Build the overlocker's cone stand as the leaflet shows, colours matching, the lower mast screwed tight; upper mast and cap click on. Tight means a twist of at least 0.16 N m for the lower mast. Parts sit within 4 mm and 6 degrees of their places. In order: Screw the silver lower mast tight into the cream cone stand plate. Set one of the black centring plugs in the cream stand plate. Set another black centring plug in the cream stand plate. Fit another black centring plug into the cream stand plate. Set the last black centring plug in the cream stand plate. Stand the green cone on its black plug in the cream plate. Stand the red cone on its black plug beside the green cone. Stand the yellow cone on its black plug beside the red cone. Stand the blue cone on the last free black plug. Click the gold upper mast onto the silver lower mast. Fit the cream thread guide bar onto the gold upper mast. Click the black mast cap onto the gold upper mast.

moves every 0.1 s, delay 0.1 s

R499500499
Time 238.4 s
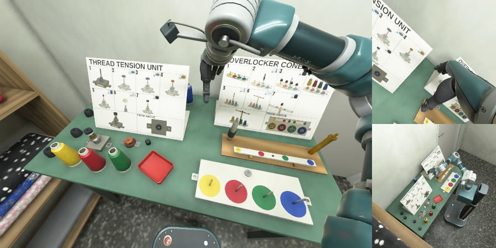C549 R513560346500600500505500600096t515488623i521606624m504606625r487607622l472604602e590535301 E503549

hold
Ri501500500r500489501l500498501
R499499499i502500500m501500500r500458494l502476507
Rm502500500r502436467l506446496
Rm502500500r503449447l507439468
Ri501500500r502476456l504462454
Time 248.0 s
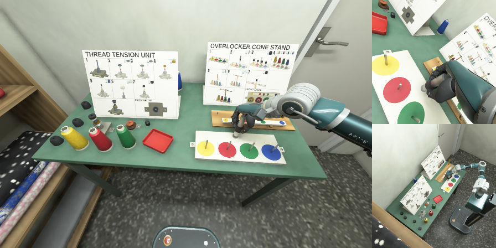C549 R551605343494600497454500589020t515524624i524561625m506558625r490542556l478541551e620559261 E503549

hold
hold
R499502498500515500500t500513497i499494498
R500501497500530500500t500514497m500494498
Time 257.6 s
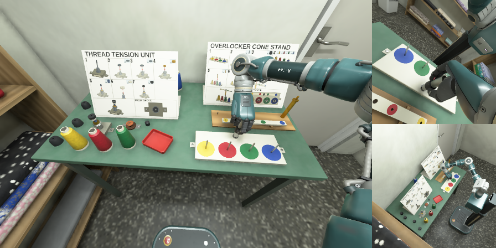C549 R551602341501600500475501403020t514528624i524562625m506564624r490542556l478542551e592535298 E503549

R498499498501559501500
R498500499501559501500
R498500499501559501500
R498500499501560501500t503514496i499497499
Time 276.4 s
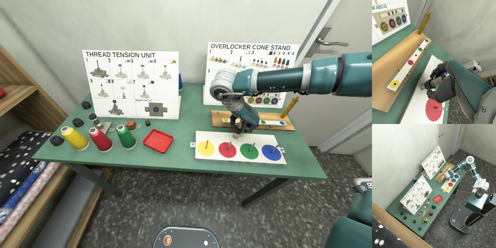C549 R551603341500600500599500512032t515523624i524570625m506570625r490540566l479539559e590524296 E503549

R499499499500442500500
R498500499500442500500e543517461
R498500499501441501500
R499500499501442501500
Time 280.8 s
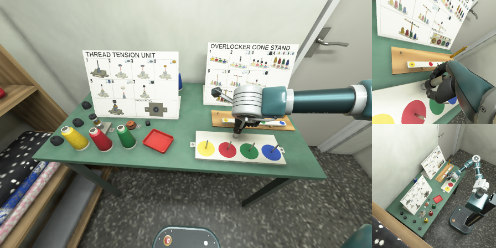C549 R551603341500600499554501584032t516523624i524570625m507570625r490540561l478540555e607530281 E503549

R499499499501449501500r500501503l500500503
R499500499501452501500r500500502l500500502
R499499500501455501500t499499501i500499500r500500502l500499503
R499499500501460501500t499503501i500495500m500496501l501499502
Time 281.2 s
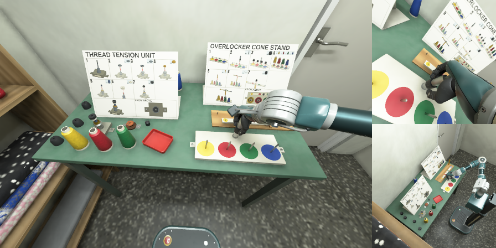C549 R551603341501600499485501599032t516523624i524570625m507570625r490540565l478540559e617539265 E503549

R500499500501466501500t499504500m500496500
R500499500501478501500t500506500i500494500m500495500
R499499500501494501500t500506500i500499500m500499500
R499499499500504500500
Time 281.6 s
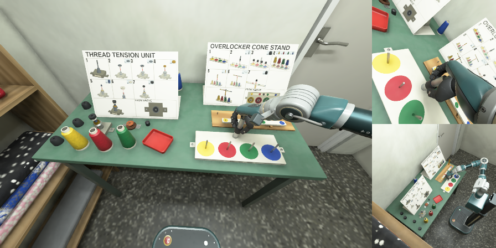C549 R551603341500600501454499589024t515527625i524565626m507567625r490540566l479539560e619542261 E503549

R499499499500507500500t500504499i500496499m499497499
R499500499500512500500t502512496i499491497m499492497r500500498l500500498
R499500500500519500500t503520493i498487496m499488495r500500497
R499499499500529500500t503521492i498488496m500488495l501500497
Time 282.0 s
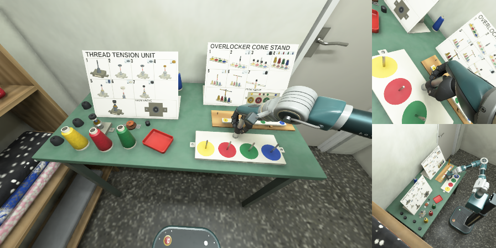C549 R551603341500600500471499596020t515529624i524563625m506566625r490540564l479539558e619541262 E503549

R499499499500538500500t502521493i498488497r500500497e491489520
R499499499500542500500r500500497l501501497
R500499499500543499500m499488496
R500499499500540499500t505520493r500500497l500500498e479485534
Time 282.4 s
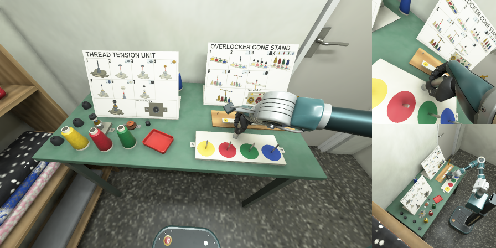C549 R551603341499600501529499596019t511530624i525562625m507567625r491540561l479540555e613537273 E503549

R501499499500533500500t507520493m499487495l500500498
R501499498499521500500t509520493r499501497l500500498
R501499498499510499500
Rt511520493l500501498
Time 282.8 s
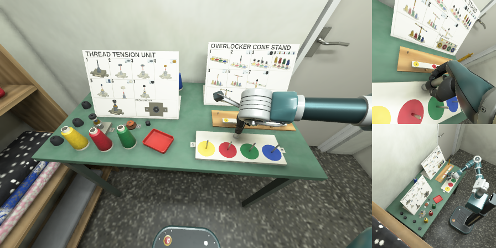C549 R551603341500600501558499581018t510530623i525562625m507566625r490541558l479540553e607533281 E503549

hold
Rt512520494r500501499
R500499498499499500500t505510498i498495498m499494498
R500499498499497500500t499500500i500499500m500501500r500500501l500499501
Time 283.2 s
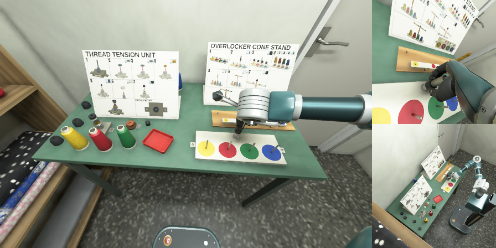C549 R551603341500600501558499581019t510530624i525562625m507566625r490542557l479541551e607533281 E503549

R500499498500494500500t499499500i500501500r500499501
R500499498500492500500t500499500i500501500m500502500
R500499498499484501500t500498500i499502500m500502500
R499500499499473501500t500497500i499502500m500503500
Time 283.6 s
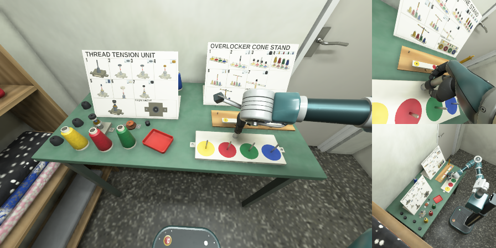C549 R551602341500600501546500589024t510528624i526565626m507568625r490541558l478540552e610534278 E503549

R499500499500463500500t502495500i499506499m500503500r500500502l500500503e520512467
R499500498500456500500t504496500i499506499r500498503
R498499499500454501500t505504501i499494500m500496500r500500508l501499507
R499499499501457501500i499496500
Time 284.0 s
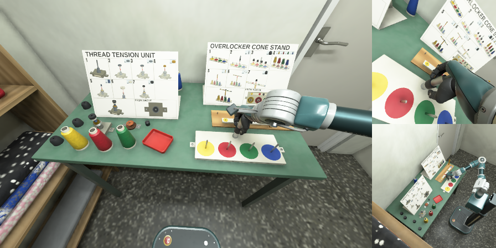C549 R551603341501600499488501599030t513524624i524570625m507570625r490539562l478539556e617540265 E503549

R499499500501465501500i499495500m500495500e507505483
R498499500501482501500t501505500i500499500m499500500
R498498499501497501500t500502499i500497499m500499499
R498499499501505501500t501515495i499492497m500493497r500500498l500501498
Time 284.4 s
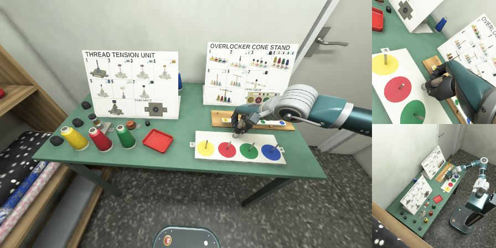C549 R551603341500600500460500592023t515529625i524566626m506568626r490540566l479539560e619541261 E503549

R498499500501507501500t503527490i498486496m500486495r500500497l501500497
R499499500501509500500t503525491i498488496m499487495l501500497
R499498500500511500500t503524492i498490497m499489496r500500497l501500497
R499498500500514500500r500500497
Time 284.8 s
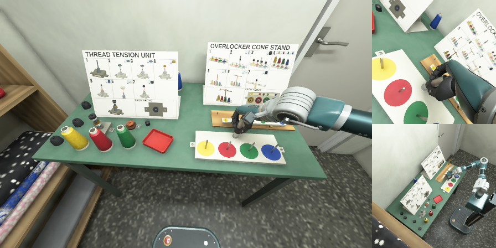C549 R551603341499600500472499596019t513530624i524563625m506566625r490540563l479539557e618540262 E503549

R500498500500517499500t505527490i498489497m499487495l500500498
R500498500500518499500t507530488i498488496m499485494r500500497l500500498
R500498500500519500500t508532486i498486495m499483493l500500498
R500498499501519500500t509532486r500501497l500501498
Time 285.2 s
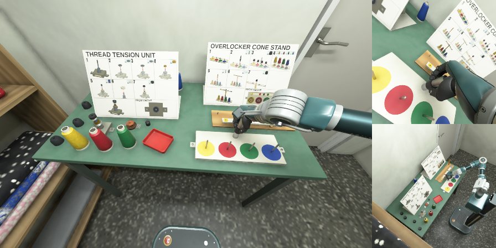C549 R551603341499600500498500600018t510531624i524563625m506566625r490540559l479539554e617539266 E503549

R500498500500519499500t511532486l500501498
R500498500500519499500e492491515
R501498500500519499500t514531486r499501498l500501499
R501498499500519500500
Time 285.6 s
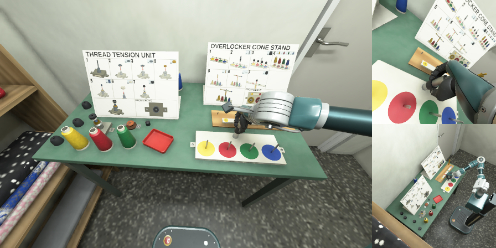C549 R551603341499600501524499597017t508532623i525562624m506567625r490541557l479540552e614536272 E503549

R501498499500518500500
R501498499499516499500t516531486m499482492r500502499l500501499
R501498499499513499500
Rt518531486i496487495
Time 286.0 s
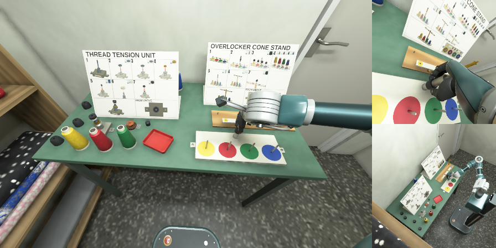C549 R551603341499600501544500590017t507532623i525561624m506567625r490543556l478542551e610535277 E503549

hold
Rt520532485
hold
Rt514523492i497490497m500487495
R501497499t504507499i499497499m500496499
R501496499t499499500i499500500m500501500
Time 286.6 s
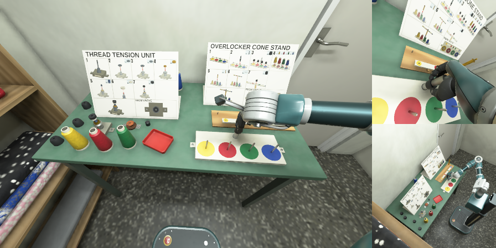C549 R551603341499600501546500589017t507532623i526563625m505567625r490543556l478542551e610534278 E503549

R501496499t499499500i499501500m500502500
R500493499t500499500i499501500m500502500
R499485498500501500500t500499499i500501499m500503500
R499474499t502492500i500505500m500506500r500499502l500499501e500488493
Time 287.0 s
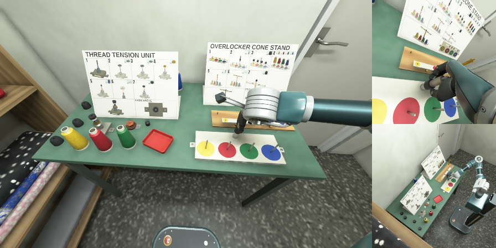C549 R551600341499600501547499588022t507530623i525565625m505569625r490543556l478542551e610533277 E503549

R499463499t505489501i499510500m501509500r500498504l500498504
R498455500t506495501i499504501m501502500r500497505l501497504
R495452502499496500500t505494501i499506500m501504500r500499506l501499505
R488455505499492500500t504495500i499505500m501503500
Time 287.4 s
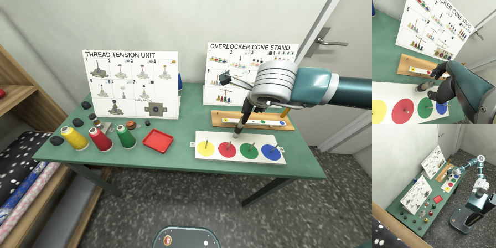C549 R550581342499600501545500589037t512521624i524572625m506575625r490540561l478539555e609526274 E503549

R474469511500490500500m500503500r500500504l500500503e486482510
R460486517500489500500
R453501521500488499500r500500502l500500502
R453511521500488500500r500500502
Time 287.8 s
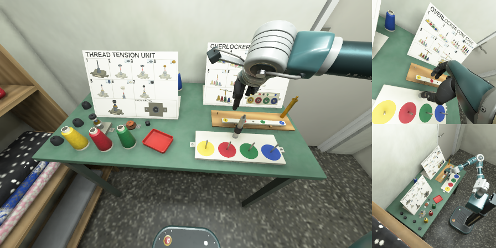C549 R536574348500600500530500595046t515517624i524577625m506578626r490541565l478539558e601520283 E503549

R456514519501489500500l501500501
R459513517501490501500e474500527
R466511514501493501500e477500521
R475509510
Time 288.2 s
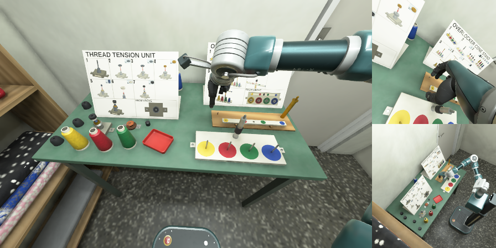C549 R519580356500600500516500599046t515516624i524577625m506578626r490540566l479539559e589519294 E503549

R487505505501499500500
hold
hold
hold
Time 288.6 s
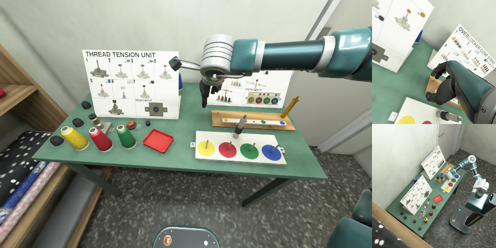C549 R515581358500600501515499599046t515516624i524577625m506578626r490540566l479539559e587519297 E503549

B500501500
R498499499 B500506500
B500516500
B500528500
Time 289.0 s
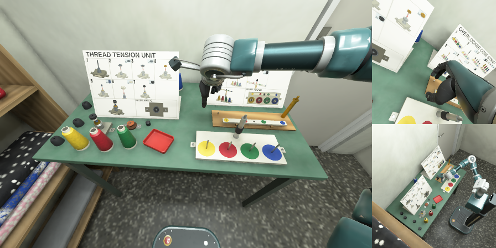C549 R515581358499600501515499599046t515516624i524577625m506578626r490540566l479539559e585519297 E503549

B501539500
B501548500
B500555499
R500500499 B500560499
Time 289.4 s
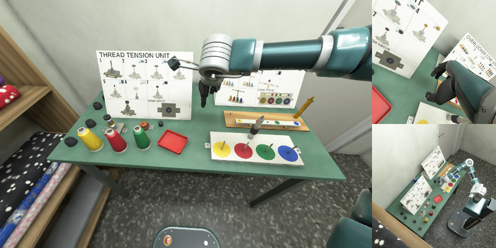C549 R515581358500600501515499599046t515516624i524577625m506578626r490540566l479539559e586519297 E503549

B500564499
B500567500
B500567500
B500566500
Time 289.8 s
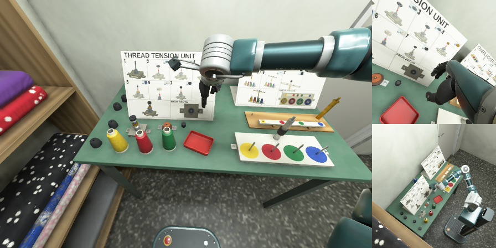C549 R515581358500600501515499599046t515516624i524577625m506578626r490540566l479539559e586519297 E503549

B500563499
B500558499
B500550500
B500542500
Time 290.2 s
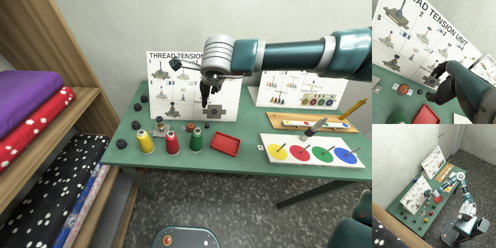C549 R516581357500600501515499599046t515516624i524577625m506578626r490540566l479539559e588519297 E503549

B500533500
B500523500
B500512500
hold
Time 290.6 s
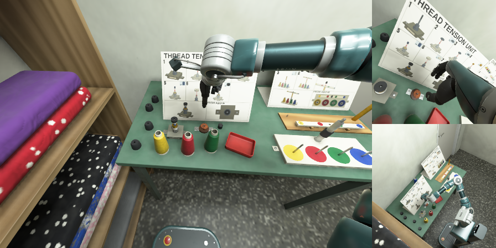C549 R516581357500600501515499599046t515516624i524577625m506578626r490540566l479539559e588519296 E503549

hold
hold
hold
hold
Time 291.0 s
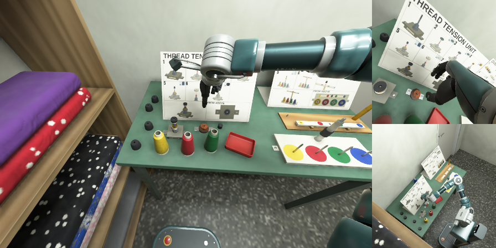C549 R515581358499600501515499599046t515516624i524577625m506578626r490540566l479539559e586519297 E503549

hold
hold
hold
E495507
E482525
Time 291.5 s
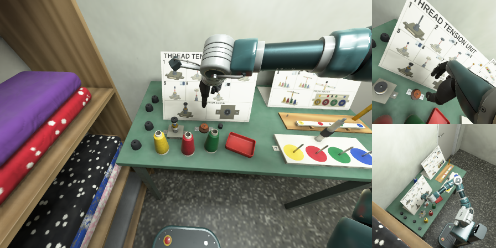C549 R515581358500600501515499599046t515516624i524577625m506578626r490540566l479539559e586519297 E503549

E469542
E467546
E477533
hold
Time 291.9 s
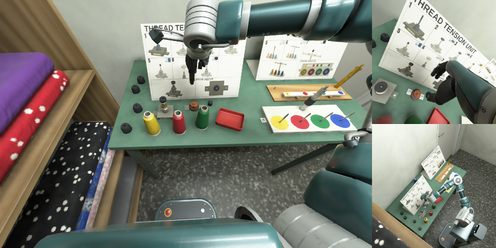C559 R500578361499600501503499600046t515516624i524577625m506578626r490540566l479539559e578517310 E496559

hold
hold
hold
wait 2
R492487501500498500500
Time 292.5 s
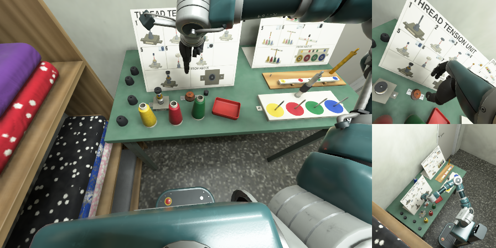C560 R498578361499600501501499600046t515516624i524577625m506578626r490540566l479539559e577517311 E495560

R483476504500496500500
R468477508500494500500
R455484512500492500500
R447492514500490500500
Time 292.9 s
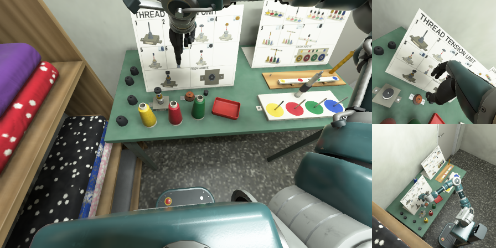C560 R485570365499600500492500600046t515516624i524577625m506578626r490540566l479539559e567514314 E495560

R446497514500489500500
R446501514501488500500
R447505514501488500500e456508512
R447508515501488500500
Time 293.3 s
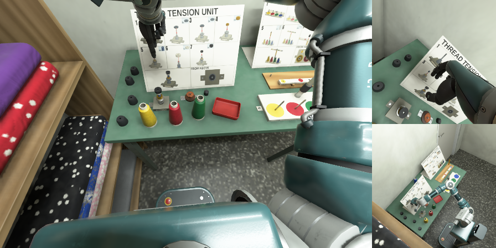C560 R463570371500600500475500597046t515516624i524577625m506578626r490540566l479539559e548516320 E495560

R447511515501487500500
R449517514501487501500
R452523513501488501500
R457531511501489501500e461535507
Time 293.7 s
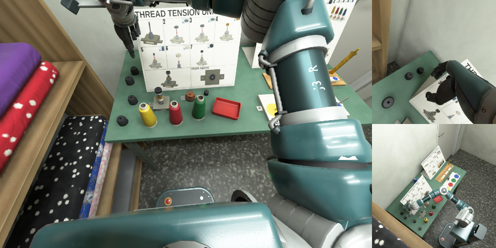C560 R441577378500600500458500591046t515516624i524577625m506578626r490540566l479539559e529525324 E495560

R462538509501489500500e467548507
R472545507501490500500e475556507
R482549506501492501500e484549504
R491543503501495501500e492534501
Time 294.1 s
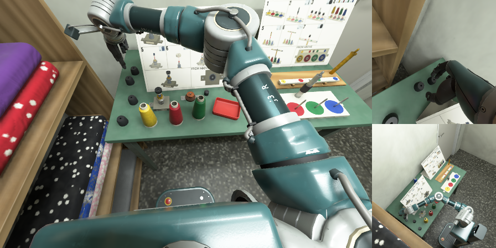C560 R428595381500600500445500584046t515516624i524577625m506578626r490540566l479539559e518545326 E495560

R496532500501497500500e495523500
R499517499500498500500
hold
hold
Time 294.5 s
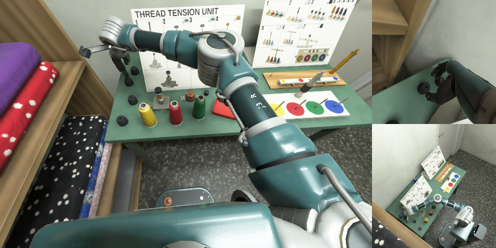C560 R427604382500600500442500582046t515516624i524577625m506578626r490540566l479539559e517551326 E495560

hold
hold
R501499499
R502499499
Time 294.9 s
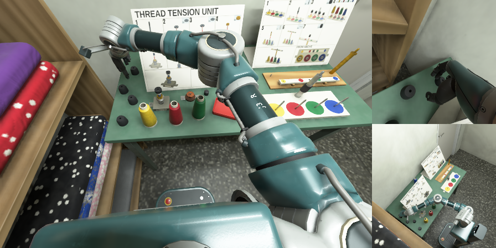C560 R427604382500600500442500582046t515516624i524577625m506578626r490540566l479539559e517551326 E495560

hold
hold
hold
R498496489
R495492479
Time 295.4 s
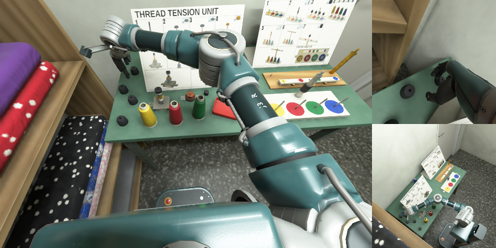C560 R427604381500600500442500582046t515516624i524577625m506578626r490540566l479539559e518550326 E495560

R492491472
R491494469e503504500
R493502476501500500500e501512501
R497513487e500513501
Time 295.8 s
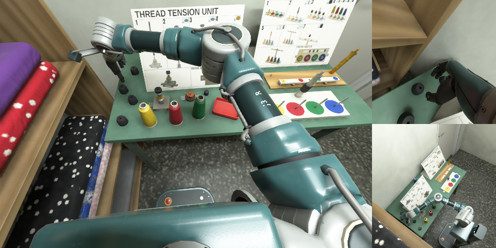C560 R424600370500600501442499582046t515516624i524577625m506578626r490540566l479539559e520550327 E495560

R499519494e498511500
R500522497t500501500i500498500m500498500e497512500
R500520499t500504500m500498499r500500499e499513499
R500518499t500502500m500498500e499515499
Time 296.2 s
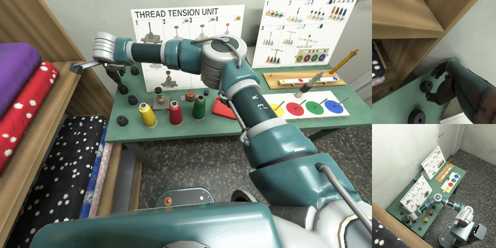C560 R424609368500600501442499582045t515517624i524577625m506577625r490540566l479539559e519556327 E495560

R500512499t500504500i500495500m500495500e500513499
R500506499t500504500e498506500
R500501500i500495500m500495500e498501500
R500501499t500504500i500495500m500495500
